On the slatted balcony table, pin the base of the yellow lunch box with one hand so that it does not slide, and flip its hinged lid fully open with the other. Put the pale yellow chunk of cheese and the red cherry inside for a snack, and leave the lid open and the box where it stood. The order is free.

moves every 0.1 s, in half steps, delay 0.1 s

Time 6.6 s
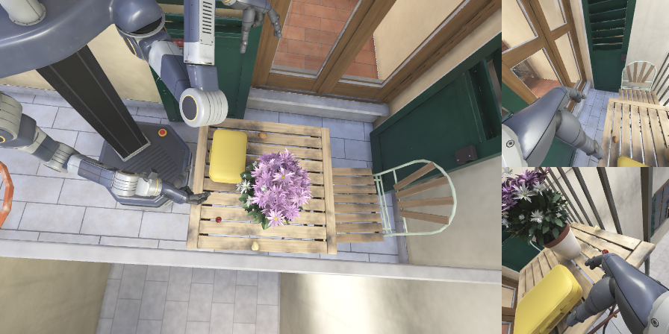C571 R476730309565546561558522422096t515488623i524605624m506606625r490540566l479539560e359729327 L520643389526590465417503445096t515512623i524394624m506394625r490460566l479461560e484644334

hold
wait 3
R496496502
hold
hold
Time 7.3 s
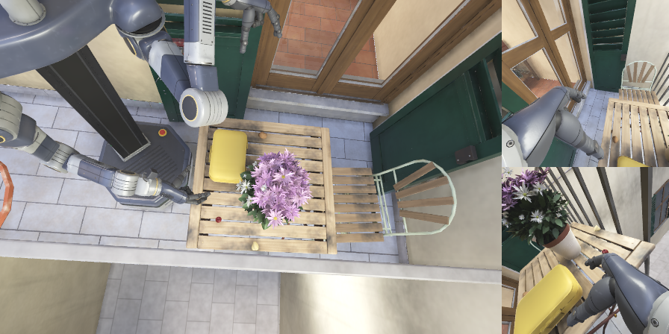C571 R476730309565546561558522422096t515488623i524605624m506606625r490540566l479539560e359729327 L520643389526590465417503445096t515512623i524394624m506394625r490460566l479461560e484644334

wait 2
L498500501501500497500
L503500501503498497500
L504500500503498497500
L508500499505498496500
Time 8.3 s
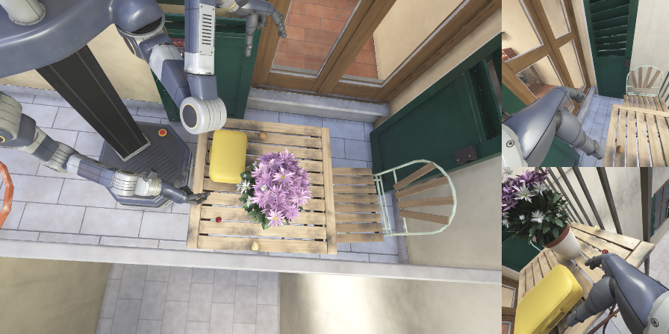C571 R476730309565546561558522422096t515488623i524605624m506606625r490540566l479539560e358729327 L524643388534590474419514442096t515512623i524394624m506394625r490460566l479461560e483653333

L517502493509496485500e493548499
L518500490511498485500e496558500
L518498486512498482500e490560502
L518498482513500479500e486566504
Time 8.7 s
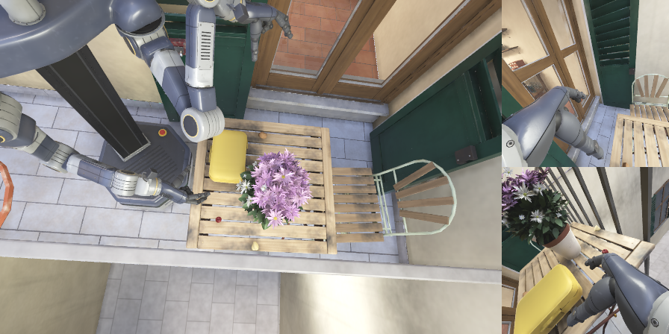C571 R476730309565546561558522422096t515488623i524605624m506606625r490540566l479539560e358729327 L528644386544588481423526442096t515512623i524394624m506394625r490460566l479461560e482661333

L516496476512502478500e483570505
L514496472511504476500e480574510
L515496468511506474500e478578516
L512498460511510474500e474580522
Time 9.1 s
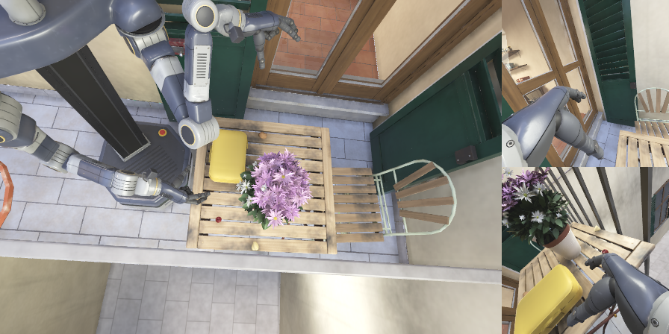C571 R476730309565546561558522422096t515488623i524605624m506606625r490540566l479539560e358729327 L533643381559580488428545447096t515512623i524394624m506394625r490460566l479461560e479676334

L507498454509512475500e471580525
L502500447506516474500e467580531
L497506447505516476500e466580538
L496518454499510483500e468578548
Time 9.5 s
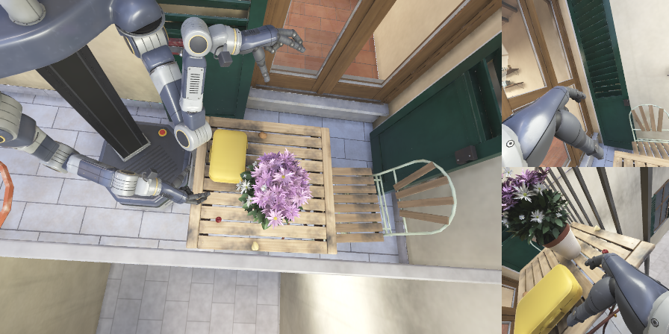C571 R476730309565546561558522422096t515488623i524605624m506606625r490540566l479539560e358729327 L535643368573566485434563459096t515512623i524394624m506394625r490460566l479461560e471698342

L496530465495504489500e469576556
L497540471492502492500e466572564
L495546474491500493500e462568570
L495552478490498496500e459562573
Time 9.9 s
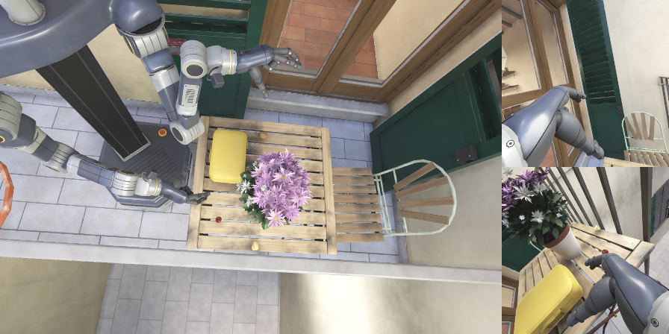C571 R476730309565546561558522422096t515488623i524605624m506606625r490540566l479539560e358729327 L535650361577561481438565457096t515512623i524394624m506394625r490460566l479461560e466710352

L495558483487498499500e458554576
L492564486485498500500e455548579
L488568488485498500500e450542582
L485568491486500502500e448534583
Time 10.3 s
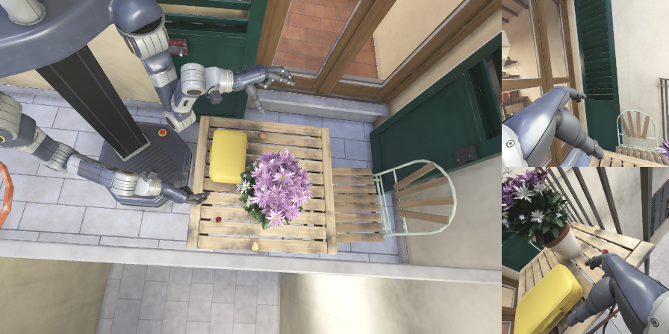C571 R476730309565546561558522422096t515488623i524605624m506606625r490540566l479539560e358729327 L534664357578558477439562450096t515512623i524394624m506394625r490460566l479461560e456723370

L482570492484502502500e445524581
L478574494483502505500e441516581
L474574496483502505500e440508579
L471574497482502508500e439500577
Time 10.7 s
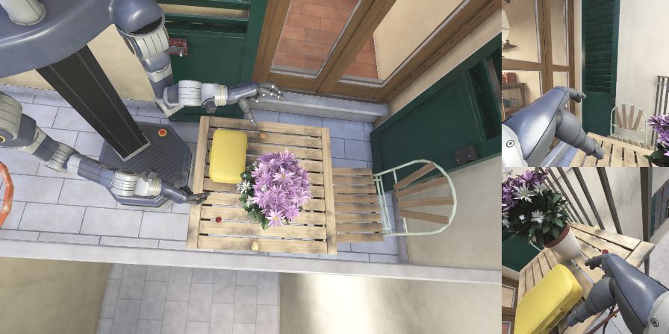C571 R476730309565546561558522422096t515488623i524605624m506606625r490540566l479539560e359729327 L529682355576556468437552442096t515512623i524394624m506394625r490460566l479461560e440729393

L466574501480502508500e440494575
L462572503480502510500e439488571
L459570506481500512500e438482565
L456568510479500513500
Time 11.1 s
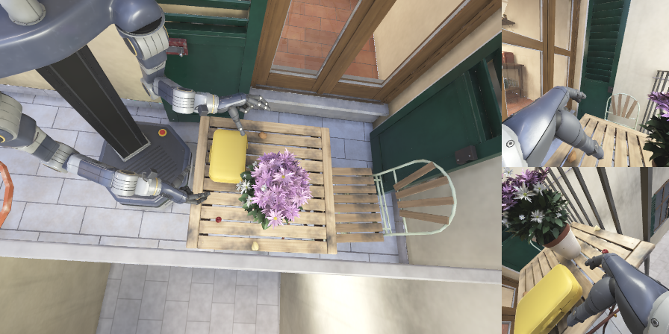C571 R476730309565546561558522422096t515488623i524605624m506606625r490540566l479539560e359729327 L522696355572556460433540437096t515512623i524394624m506394625r490460566l479461560e430728406

L454566510479500513500
L453562511480498515500
L452558514480496515500e448466546
L452552514480496515500e445462540
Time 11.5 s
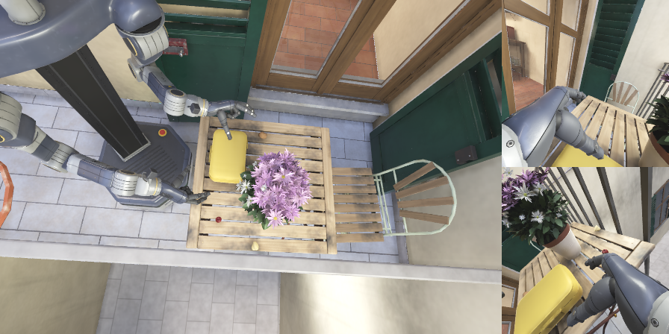C571 R476730309565546561558522422096t515488623i524605624m506606625r490540566l479539560e359729327 L512711357567557452431523431096t515512623i524394624m506394625r490460566l479461560e418721420

L450548516481496517500e451460538
L450544516481496517500e456458536
L452540516483494516500e461460531
L456534514485494515500e466460527
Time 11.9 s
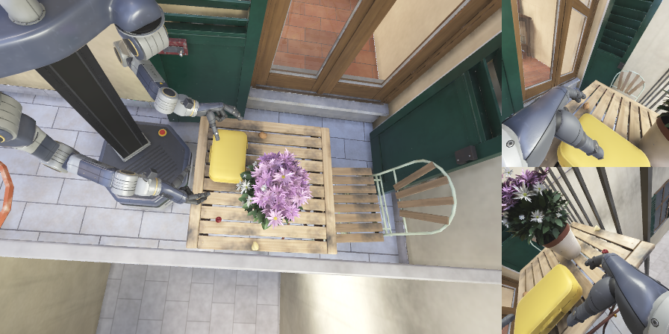C571 R476730309565546561558522422096t515488623i524605624m506606625r490540566l479539560e359729327 L501722360561557446432504427096t515512623i524394624m506394625r490460566l479461560e406712429

L458530513486494512500e469462524
L460528513486494512500e472464521
L464524513488494512500e475468517
L468518511489494511500e479470513
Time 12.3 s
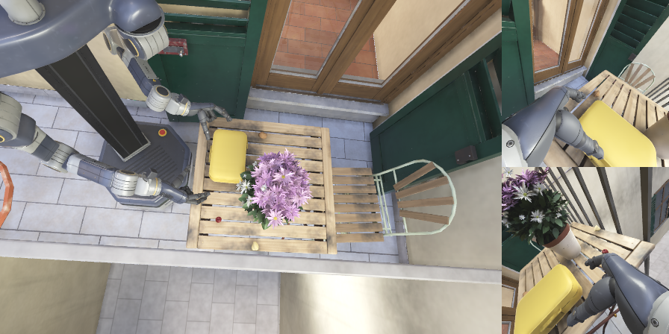C571 R476730309565546561558522422096t515488623i524605624m506606625r490540566l479539560e359729327 L492728363558557442436489424096t515512623i524394624m506394625r490460566l479461560e400703434

L472516510491494510500e483474511
L475512508492496508500e487478510
L482510508496496506500e486484508
L485506506497498503500
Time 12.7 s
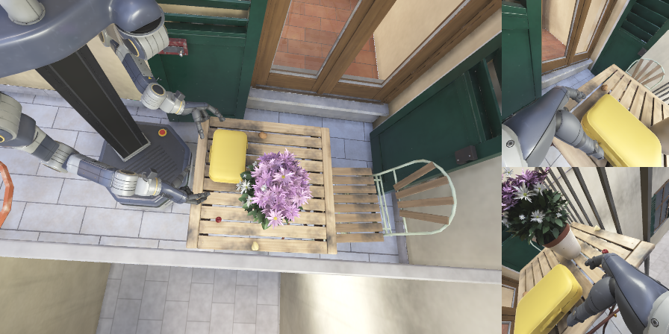C571 R476730309565546561558522422096t515488623i524605624m506606625r490540566l479539560e359729327 L486732365557557441440480423096t515512623i524394624m506394625r490460566l479461560e396698437

L491504504497498503500
hold
L498500501
hold
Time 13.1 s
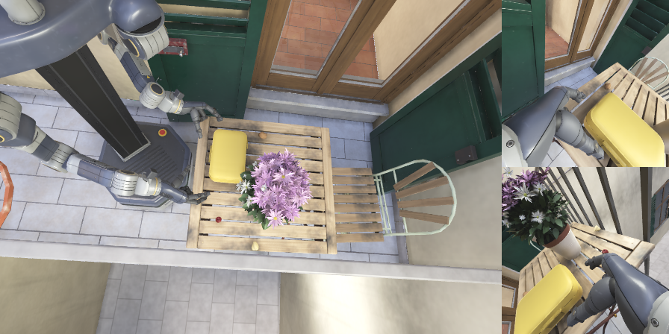C571 R476730309565546561558522422096t515488623i524605624m506606625r490540566l479539560e359729327 L484733366556558441442478422096t515512623i524394624m506394625r490460566l479461560e394696437

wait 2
R502506506499504498500t500505501i500494501m500495500 L498504501499502498500t500492501i500508501m500508500
R505514511497508497500 L498508501t500488501m500512500
R506524519492514497500m500495500 L496516502500504496500t500492501i500507501
R511532526491518495500t500505501i500498500m500499500l500500499 L494524502500506494500t500496500i500504500
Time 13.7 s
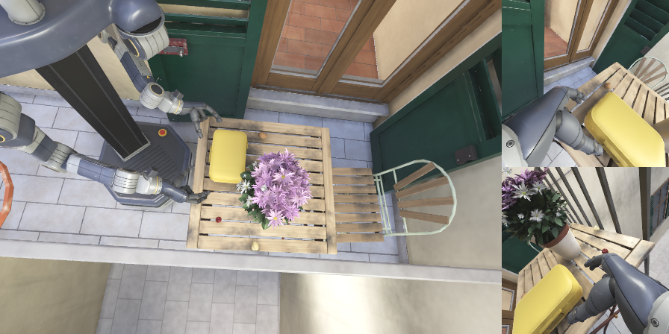C571 R477732310567546558556520420095t515492624i524600625m506603625r490540566l479539560e357729326 L484734366556557440441478423089t515505624i524401625m506401625r490460566l479461560e394695438

R512536530491520495500t500501500i500501500m500498500 L493528503499506492500t500494501i500504500m500502500r500500499l500500499
R512534530489520494500i500501500 L495526504499506492500t500499500i500502500r500500499l501500500
R509526522491516495500t500499500 L496520502r500499500
R506516515496510495500 L496512502499504498500r500500501
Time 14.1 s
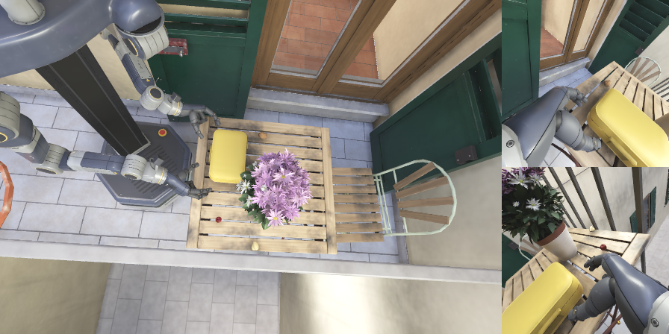C571 R480739316576547544544512411091t515494624i524600625m506600625r490540566l479539559e352729324 L483739366557553437436481426078t515499625i524406625m506406625r490460566l479461559e395693441

L498506501
R498500501500502500500 L498502501
hold
hold
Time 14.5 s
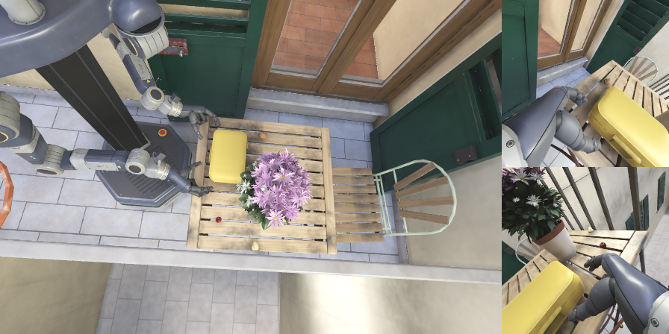C571 R481741317579547540540509409091t515494624i524600625m506600625r490540566l479539559e352728324 L483741366556553436434481427080t515501624i524405626m506406625r490460567l479461560e396692442

R500500500
hold
R507504501500496500500 L504504500
R521514504498490501500 L515512500500498500500
R530520509498490501500 L522514495
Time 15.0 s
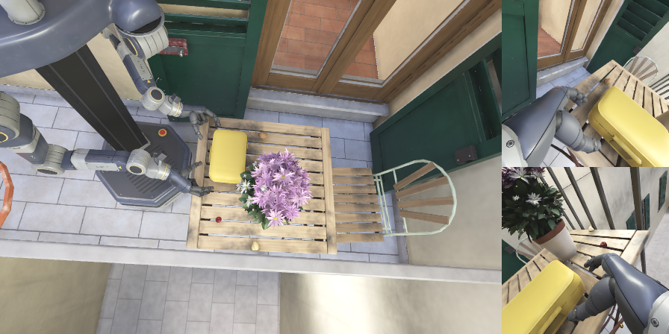C571 R482742318578547542542509410091t515494624i524600625m506600625r490540566l479539559e353729324 L484742366556553436435481427080t515501624i524405626m506406625r490460567l479461560e396693441

R530516514 L525512487
R522510517 L521510483
R514504518 L514506481
R508502518 L506502482
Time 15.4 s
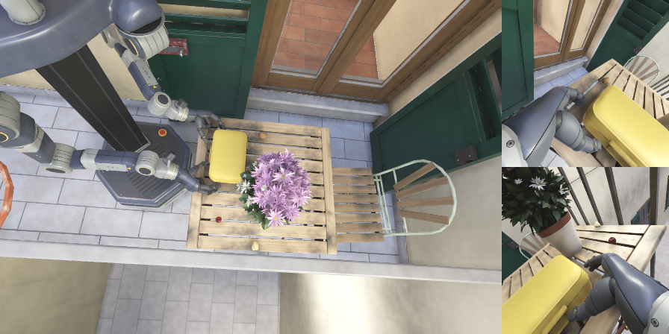C571 R488746321576547544545509411091t515494624i524600625m506600625r490540566l479539559e358729325 L489745363557553437435481426080t515501624i524405626m506406625r490460567l479461560e398699437

R503500518 L501500482
R500500520 L498500479
R499500524 L497502477
R501502528i500497501 L497504473
